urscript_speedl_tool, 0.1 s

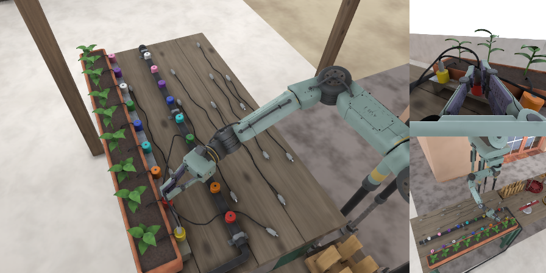R -99 730 394, -70 4 -71, -71 -2 70, 11. Base. Camera 841, 0 78 63, 100 0 0

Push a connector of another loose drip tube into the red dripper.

speedl(in_tool([-0.010, 0.000, 0.004, 0.00, 0.00, 0.00]), a=5)
rq_move(255)
set_base([0.000, 0.000, 0.00])
